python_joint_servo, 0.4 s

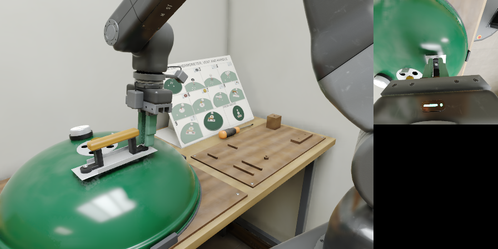R joints -29 34 92 11 53 -85, 477 199 156, -5 14 -99, -95 -31 0, 13. Torso joints 439. Camera -78 359 410, 84 -40 -36, -44 -90 -2
arm.servo_j([-0.513, 0.591, 1.606, 0.187, 0.924, -1.484])
arm.gripper.move(0.013)
torso.move(0.439)

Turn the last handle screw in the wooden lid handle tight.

arm.servo_j([-0.522, 0.644, 1.518, 0.157, 1.065, -2.177])
arm.gripper.move(0.000)
